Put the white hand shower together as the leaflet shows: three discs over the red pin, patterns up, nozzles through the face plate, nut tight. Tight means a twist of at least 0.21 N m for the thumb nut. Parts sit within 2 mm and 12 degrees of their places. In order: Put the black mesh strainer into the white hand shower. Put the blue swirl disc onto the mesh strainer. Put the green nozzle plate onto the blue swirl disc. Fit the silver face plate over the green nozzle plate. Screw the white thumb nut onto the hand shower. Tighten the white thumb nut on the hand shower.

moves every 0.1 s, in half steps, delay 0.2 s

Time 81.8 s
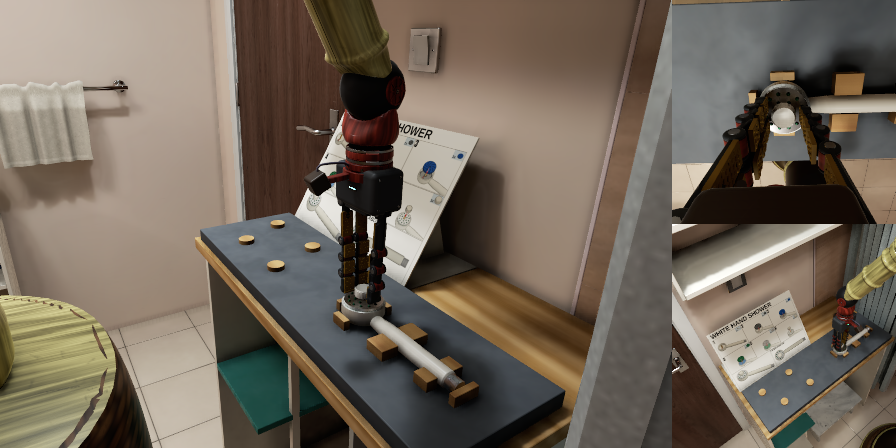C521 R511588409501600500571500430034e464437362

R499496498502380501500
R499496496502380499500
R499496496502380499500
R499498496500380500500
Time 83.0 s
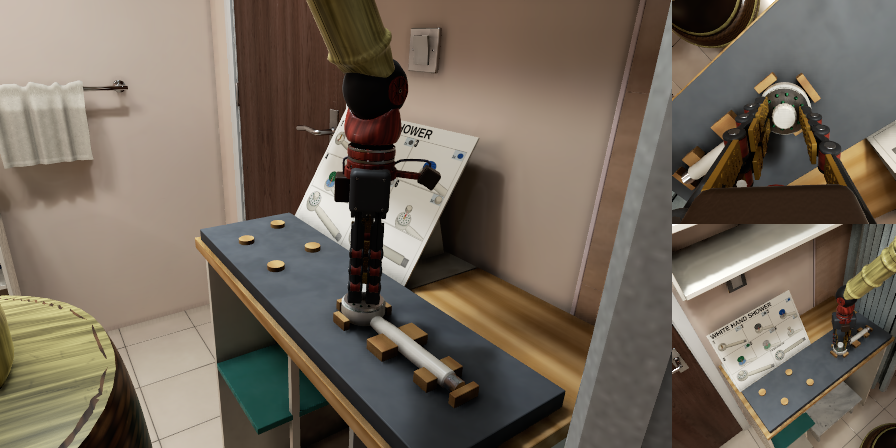C521 R512588409499600500490500599034e464437362

hold
R499496496
hold
hold
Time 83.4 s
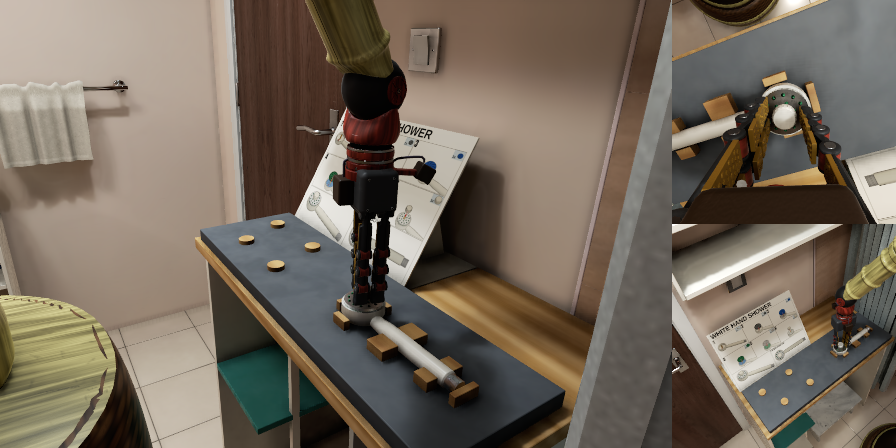C521 R511588409500600499472501596034e464437362

hold
R499498498500502500488
R499496498500504500500
R499496498502510499500
R499496496502520499500
R499498496500556500500
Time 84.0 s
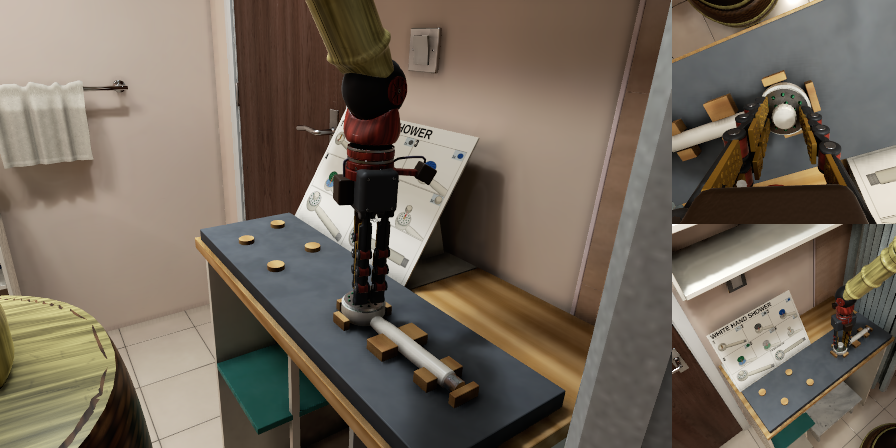C521 R511588409500600500477500597033e464437362

R499496498500592500500
R501498498500614500500
R501498498500620500500
R499498496499620498494
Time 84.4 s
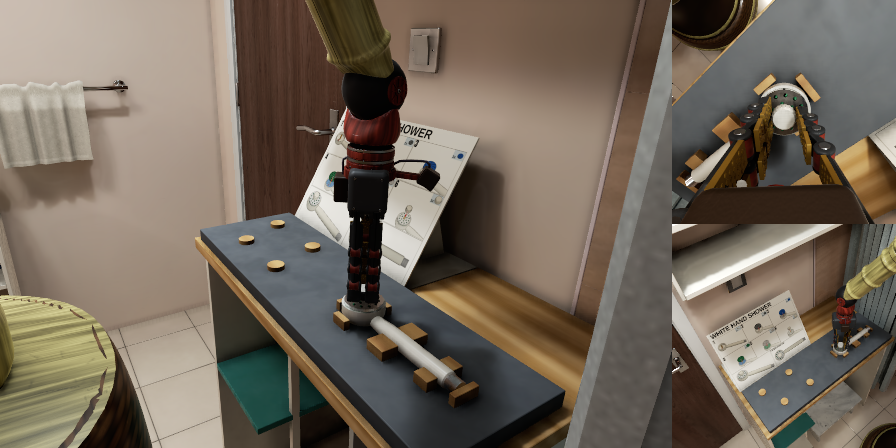C521 R511588409499600500539500592027e464437362

R499498496498620499500
R499498496498620501500
R499498498500620500500
R499498498500620500500
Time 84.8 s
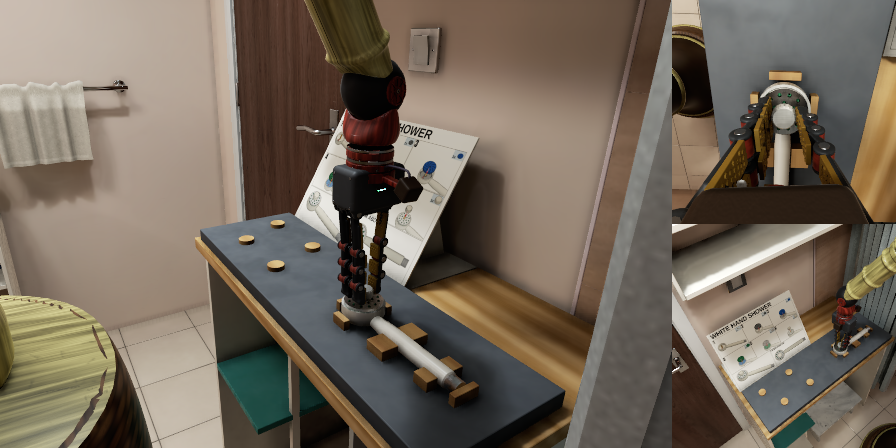C521 R511588409500600500591500542026e464437362

R499496498500620500500
R499498498500620500500
R499498498499620498500
R499498498499620498500
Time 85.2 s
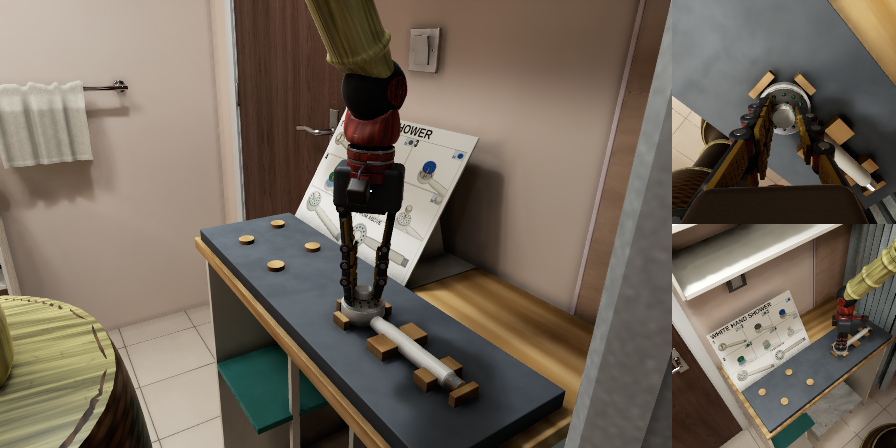C521 R511588409500600500592500461026e464437362

R499498498499620498500
R499498498500620500500
R499498498500620500500
R499498498499620498500
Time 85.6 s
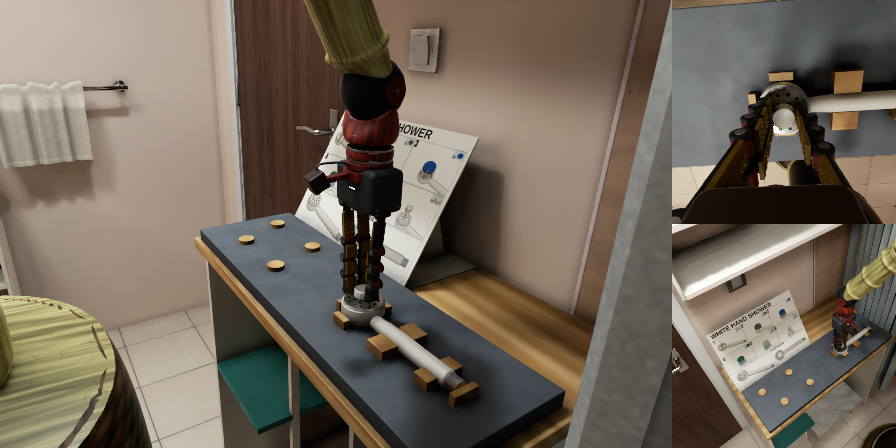C521 R511588409500600500533500406026e464437362

R499498498499620498500
R499498498499620498500
R499498498499620498500
R499498498499620498500
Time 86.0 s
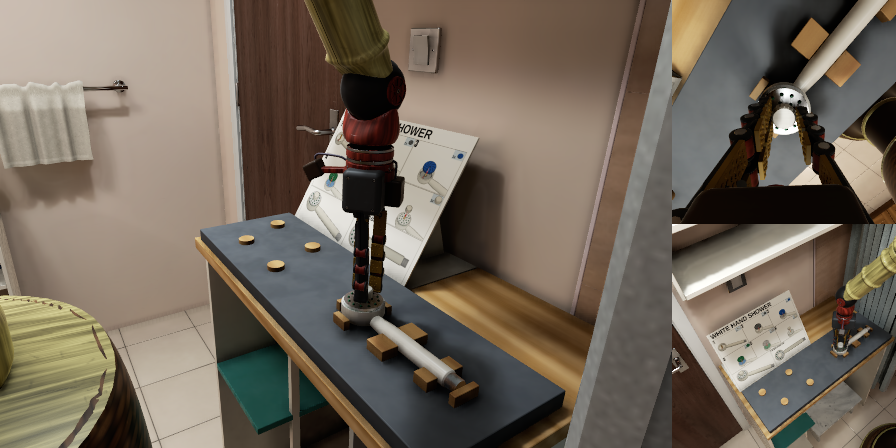C521 R511588409500600499452500412026e464438363

R499498498499620498500
R499498498502620499500
R499498498502616499500
R499498496499598498500
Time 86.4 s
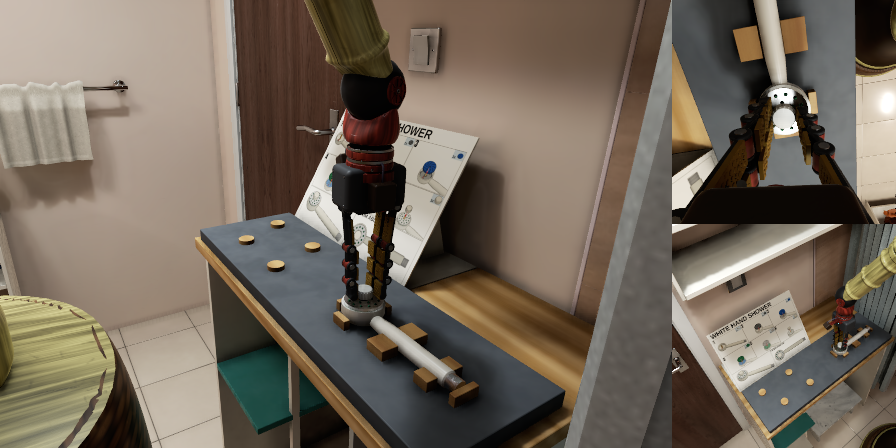C521 R511588409500600499403500477026e464438363

R499498496499572498500
R499498496500540500500
hold
hold
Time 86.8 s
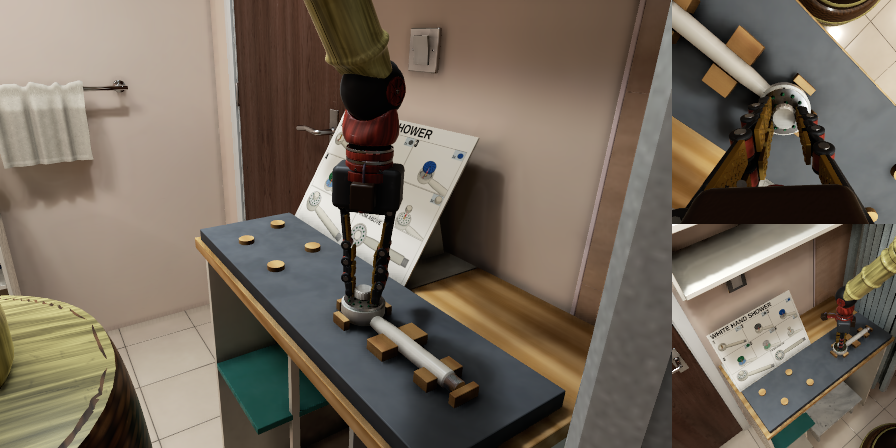C521 R511588409500600500405500530026e464438362

R499496496500500500500
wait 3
R499496498500500500510
R499496498500498500509
R499496498500492500500
R499496498500478500500
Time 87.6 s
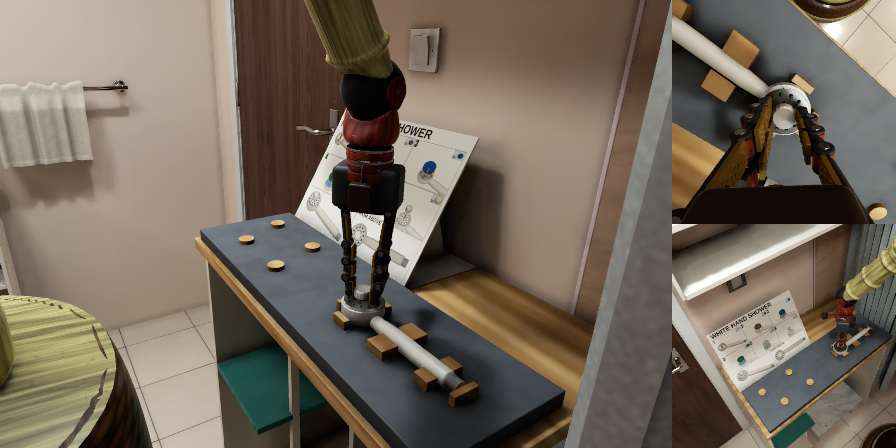C521 R511588409500600499405500530026e464438362

R499496498500442500500
R499498498500406500500
R499498498501386502500
R499498496501380502500
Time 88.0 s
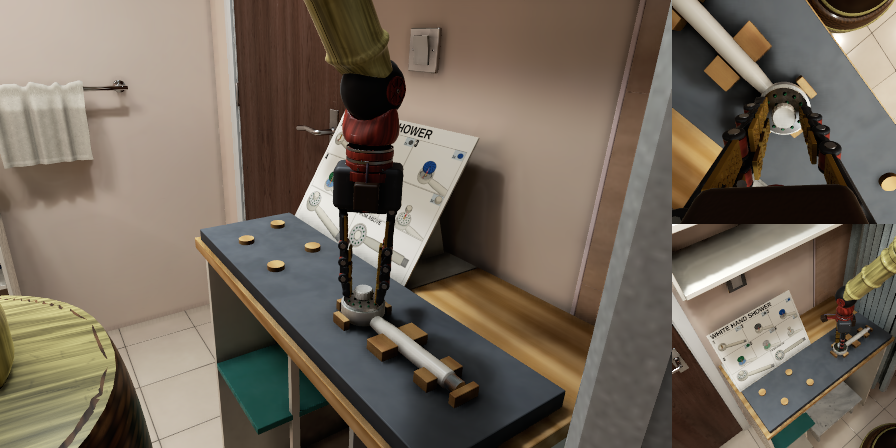C521 R511588409500600499400500494035e464438363

R501496496502380501500
R499496496502380501500
R499496498500380500500
R499496498500380500500
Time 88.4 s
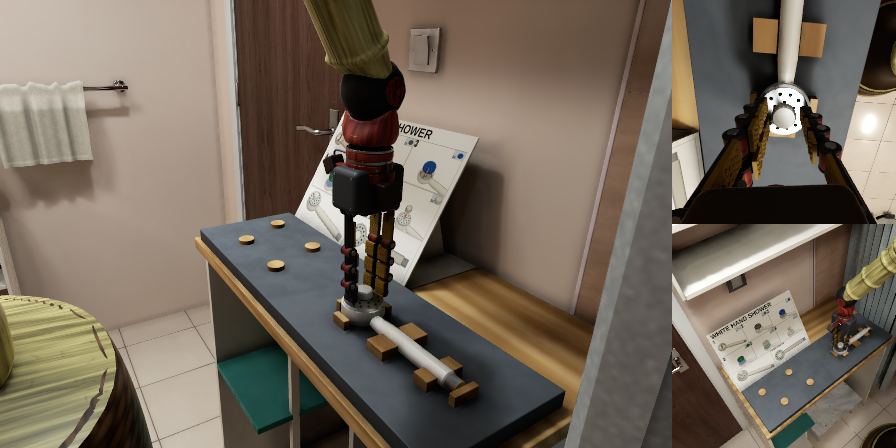C521 R511588409500600500438500422035e464437362

R499498498500380500500
R501498498501380502500
R501496496501380502500
R501496498502380501500
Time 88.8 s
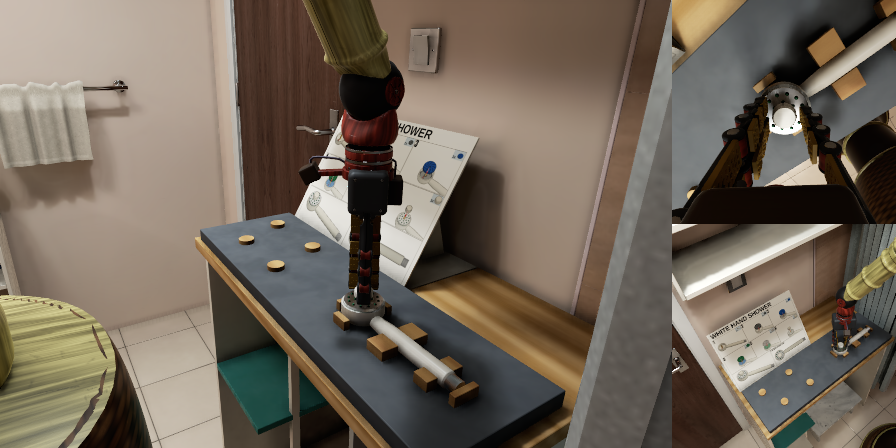C521 R511588409501600500516500401035e464437362

R499496496502380499500
R499498496500380500500
R499496498500380500500
R499496498501380502500
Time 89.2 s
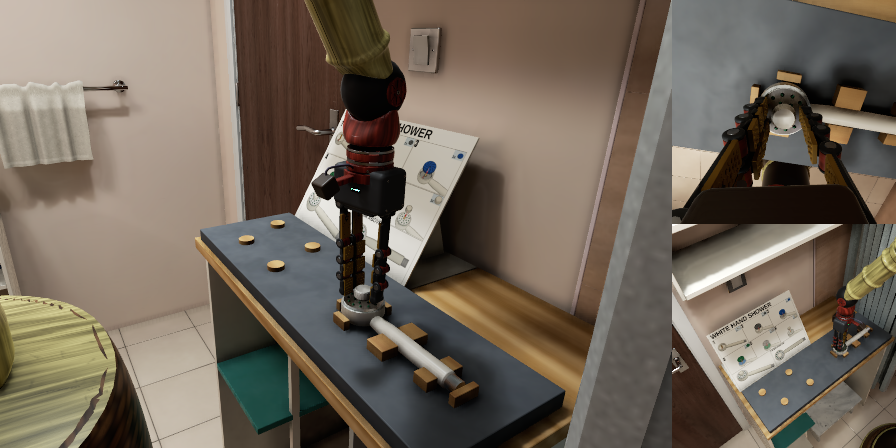C521 R511588409500600500584500446035e464437362

R499496498502380501500
R499498496502380499500
R499498496502380499500
R499496498500380500500
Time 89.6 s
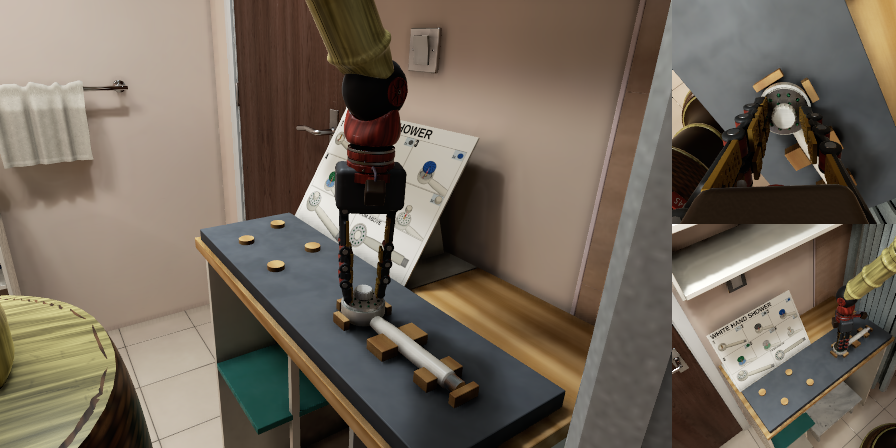C521 R511588409500600501596500527035e464437362

R499496498500380500500
R499496498500380500500
R499498496501380502500
R499496498501384502500
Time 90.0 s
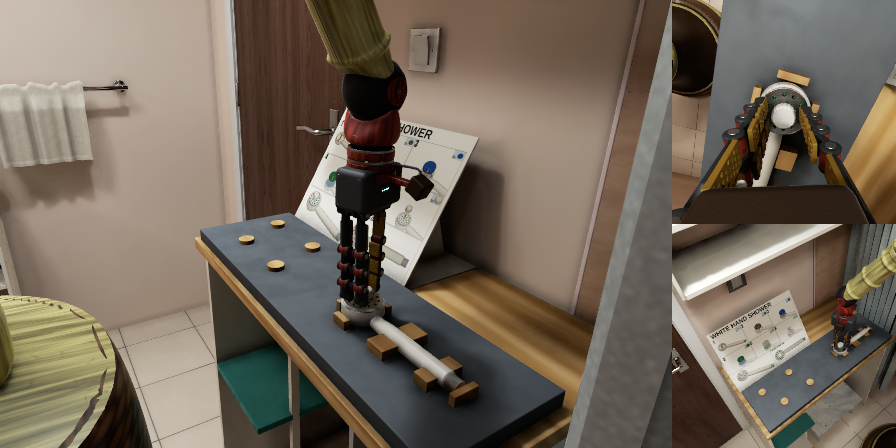C521 R511588409500600500545500589035e464438362

R499498498502404499500
R499496498502428499500
R499498496500460500500
hold
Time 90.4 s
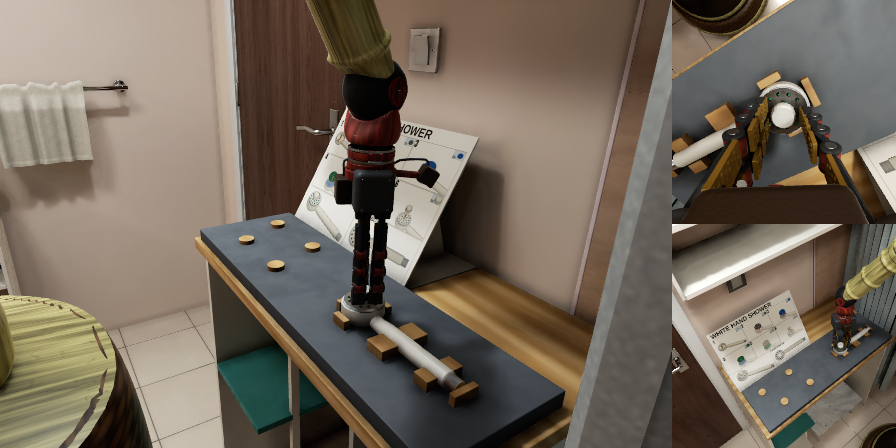C521 R511588409500600500478500598035e464438362

R499498496
hold
hold
R499496498500502500478
R499496498500504500500
